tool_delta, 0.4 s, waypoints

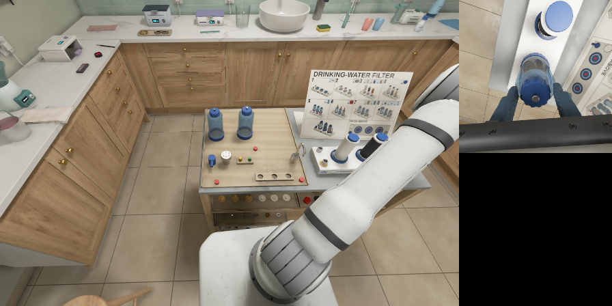R 677 505 490, -1 100 1, -42 -1 91, 53. Base. Camera 703, 0 80 61, 100 0 0

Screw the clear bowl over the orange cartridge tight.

R500500500500501395500 B500500500
